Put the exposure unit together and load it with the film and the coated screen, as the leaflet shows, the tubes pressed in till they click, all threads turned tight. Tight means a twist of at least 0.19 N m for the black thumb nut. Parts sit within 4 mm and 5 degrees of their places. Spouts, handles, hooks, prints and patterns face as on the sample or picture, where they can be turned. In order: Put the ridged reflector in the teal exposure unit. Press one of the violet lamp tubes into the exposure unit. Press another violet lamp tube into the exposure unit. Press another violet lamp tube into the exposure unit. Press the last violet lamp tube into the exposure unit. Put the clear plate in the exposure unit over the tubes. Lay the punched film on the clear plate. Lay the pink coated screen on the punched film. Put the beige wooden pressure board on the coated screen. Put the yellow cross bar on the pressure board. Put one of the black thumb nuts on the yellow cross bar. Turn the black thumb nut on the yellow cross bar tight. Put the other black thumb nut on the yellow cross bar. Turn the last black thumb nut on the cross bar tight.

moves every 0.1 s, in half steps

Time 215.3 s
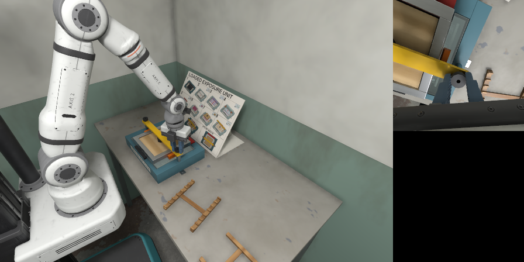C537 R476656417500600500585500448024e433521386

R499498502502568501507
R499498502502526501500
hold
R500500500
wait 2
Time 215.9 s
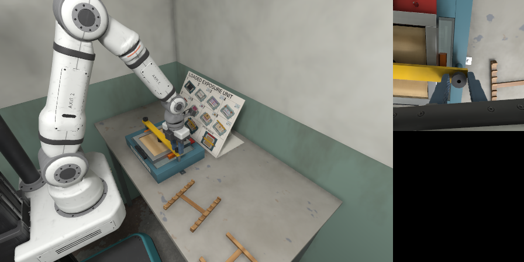C537 R476656418500600500573500432031e433521386

R500500500500454500500
R500500500500408500500
R500500500500388500500
R500500500500386500500
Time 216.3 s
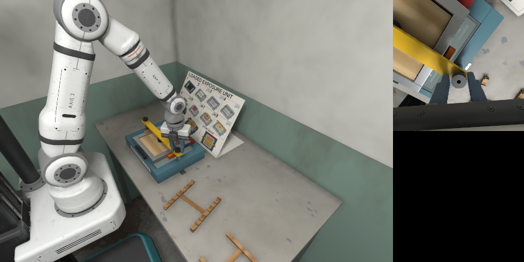C537 R476656418499600500599501487031e433521386

R501500498500386500500
R501500498500386500500
R500500500500386500500
R500500500500386500500
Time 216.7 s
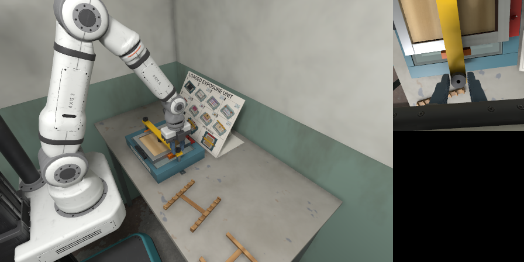C537 R476656417499600500576501564031e433521386

R500498500500386500500
R500498500500386500500
R500500500500386500500
R500500500500386500500
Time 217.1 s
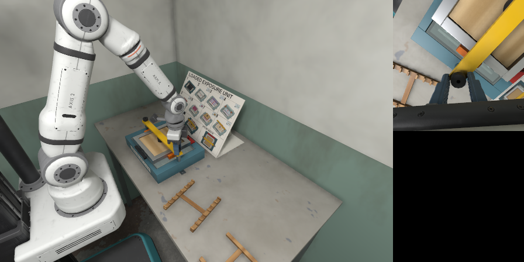C537 R476656417499600500504500600031e433521386

R500500500500386500500
R498500499500386500500
R498500499500386500500
R500500500500386500500
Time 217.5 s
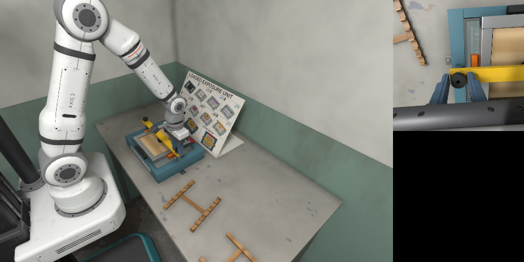C537 R476656417499600500429499571031e433521386

R500498500500386500500
R500500500500386500500
R500500500500386500500
R500500500500386500500
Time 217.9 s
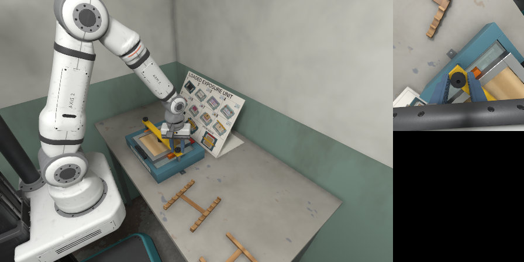C537 R476656417499600500400499496031e433521386

R500498500500386500500
R500500500500388500500
R500500500500388500500
R500500500500386500500
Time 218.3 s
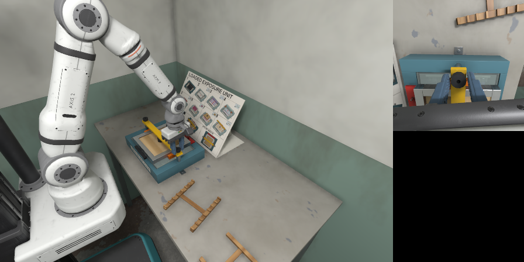C537 R476656417499600499435499424031e433521386

R500498500500386500500
R500500500500394500500
R500500500502432501500
R500500500502472501500
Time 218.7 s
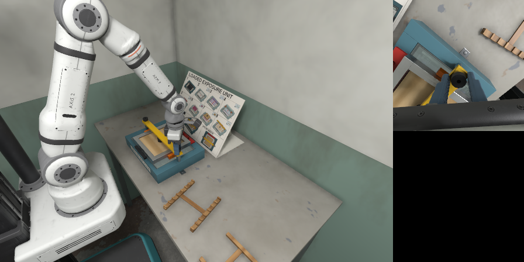C537 R476656418499600500490500400031e433521386

hold
R500500500501500498469
hold
R498500499500502500500
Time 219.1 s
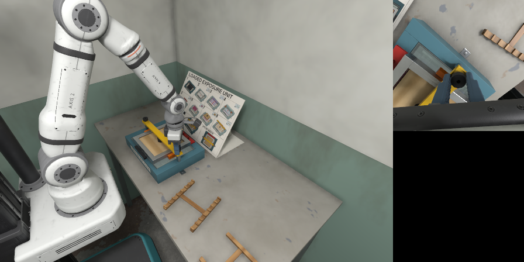C537 R476656417500600500491500400025e433521386

hold
hold
hold
R500498500500546500500
R500500500500592500500
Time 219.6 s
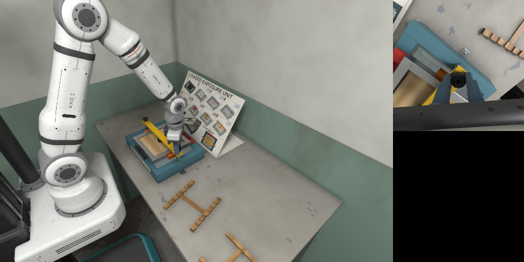C537 R476656417500600500479500402024e433521386

R500500500499612502500
R500500500499612502500
R500500500500614500500
R500498500499614502500
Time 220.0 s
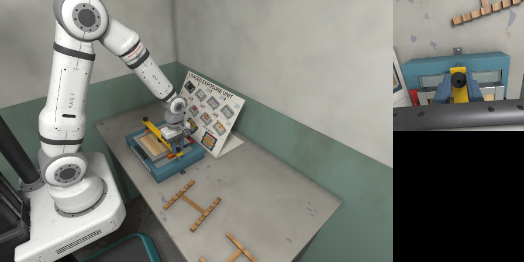C537 R476656417500600500414500448024e433521386

R500498500499614502500
R500500500500614500500
R500498500500614500500
R500498500502614501500
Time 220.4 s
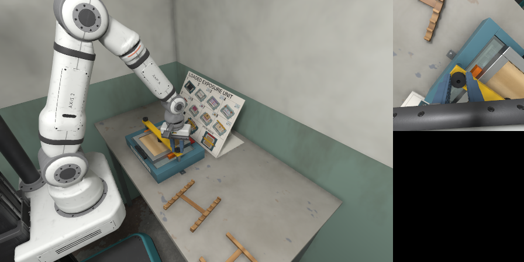C537 R476656417500600500404500528024e433521386

R500498500502614501500
R500498500502614501500
R500498500502614501500
R500498500502614501500
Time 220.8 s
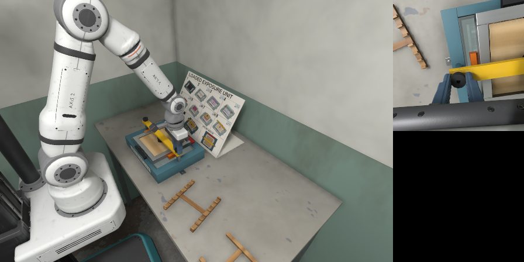C537 R476656417500600500455500589024e433521386

R500498500502614501500
R500498500502614501500
R500498500502614501500
R500498500502614501500
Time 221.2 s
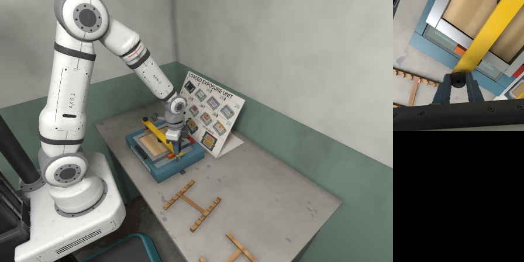C537 R476656417499600500535501594024e434521386

R500498500500614500500
R500498500500614500500
R500498500501614498500
R500498500500614500500
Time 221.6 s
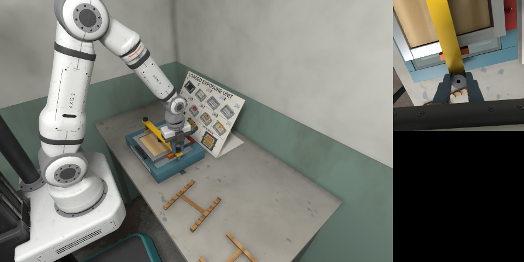C537 R476656417499600500593501537024e434521386

R500498500500614500500
R500498500500616500500
R500498500500616500500
R500498500500610500500
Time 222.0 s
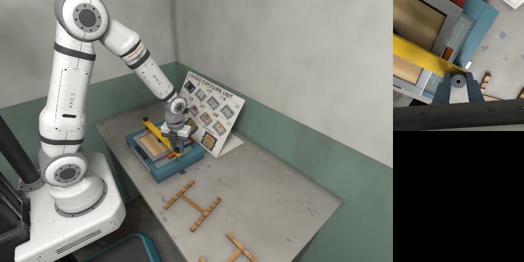C537 R476656417499600500591501458026e433521386

R500500500500572500500
R500500500500530500500
hold
hold
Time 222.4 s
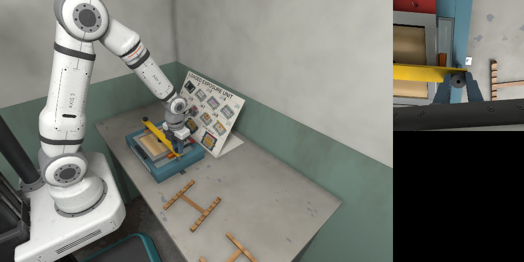C537 R476656417499600500573501432023e433521386

R498500499500500500508
hold
hold
hold
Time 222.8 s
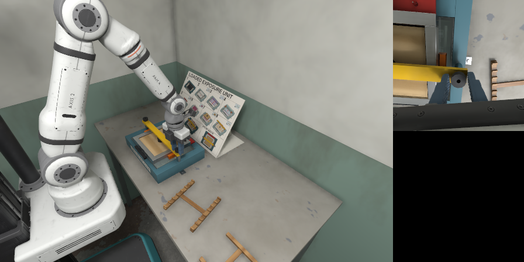C537 R476656417499600500573501432031e433521386

hold
hold
R500498500500454500500
R500498500500410500500
R500500500500390500500
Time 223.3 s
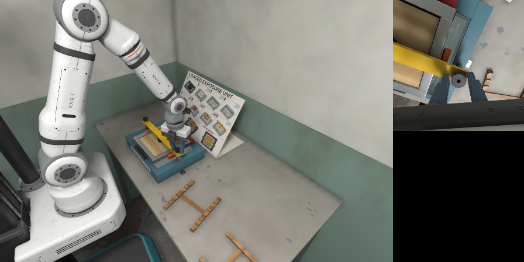C537 R476656417499600500594501467031e433521386

R500500500500388500500
R500500500500388500500
R500500500500394500500
R500500500500432500500
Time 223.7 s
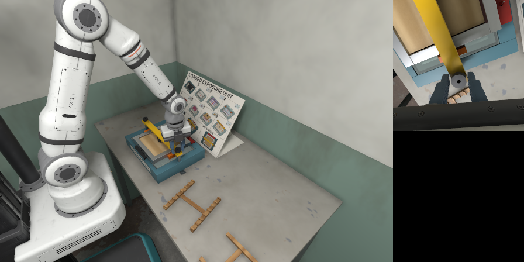C537 R476656417499600500591501541031e433521386

hold
R500500500500496500500
R500500500500500500469
hold
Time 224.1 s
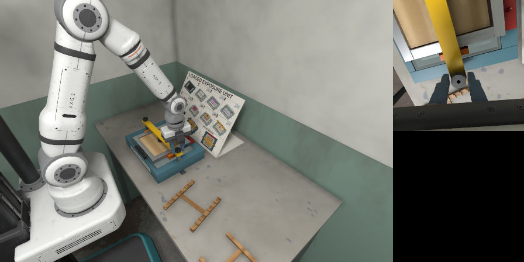C537 R476656417499600500589501546029e434521386

hold
hold
hold
hold
R500498500500540500500
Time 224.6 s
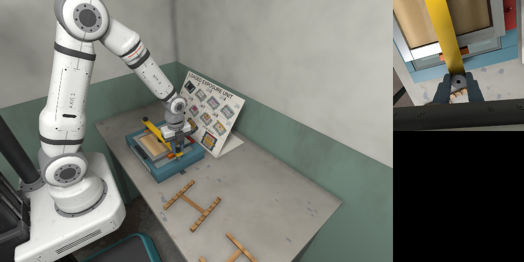C537 R476656417499600500590501544025e434521386

R500498500500572500500
R500498500500558500500
R500500500500524500500
hold
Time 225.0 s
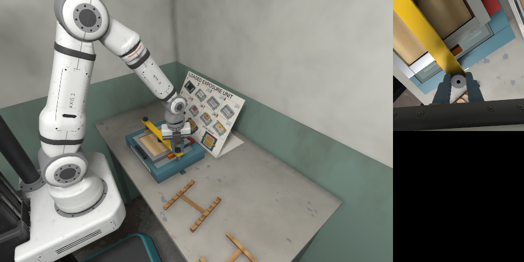C537 R476656418499600500599501512024e434521386

hold
R500500500500540500500
R500500500500572500500
R500500500500556500500
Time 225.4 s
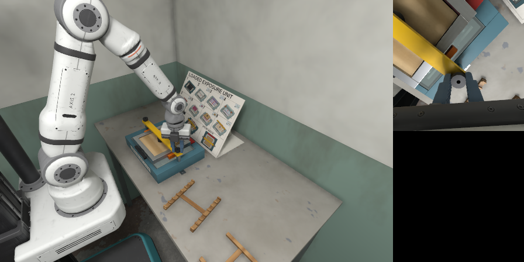C537 R476656418499600500599501483023e434521386

R498500499500524500500
hold
R498500499500506500500
hold
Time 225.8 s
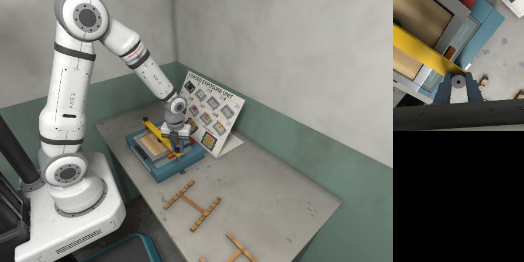C537 R476656418499600500598501479023e433521386

hold
R498500499500504500510
R498500499500504500509
hold
hold
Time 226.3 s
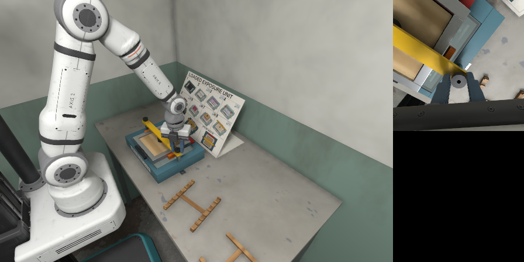C537 R476656417499600500598501478032e433521386

hold
hold
R500484500500500500528
R500464500
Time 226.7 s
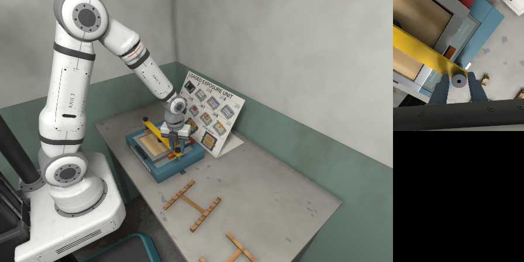C537 R476655418499600500597501477032e433520386

R500442500
R500424500
R500410500
R500406500
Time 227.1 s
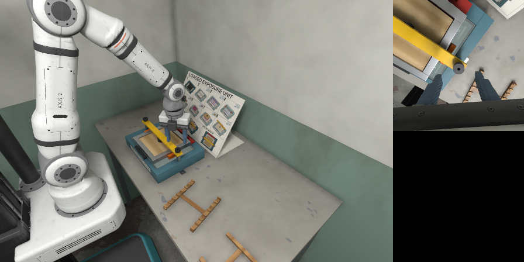C537 R476640418499600500597501477060e423516379

R500424500
R500452500
R500478500
hold
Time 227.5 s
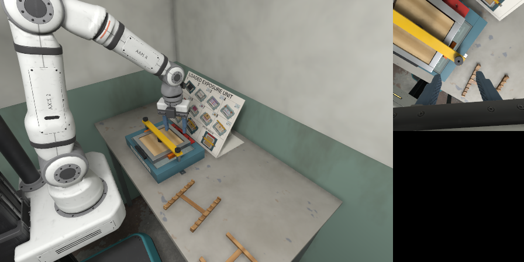C537 R476629418499600500597501477060e416514374

hold
hold
hold
hold
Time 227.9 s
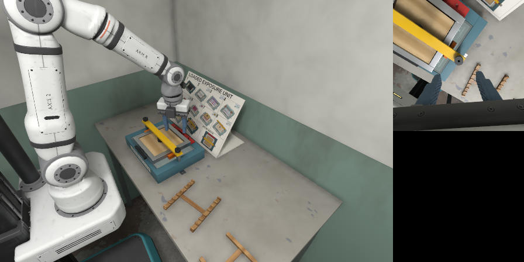C537 R476629418499600500597501477060e416514374

hold
hold
hold
hold
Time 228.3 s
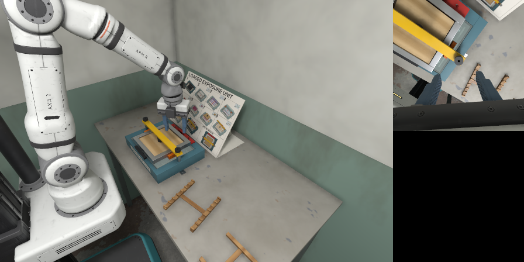C537 R476629418499600500597501477060e416514374

done
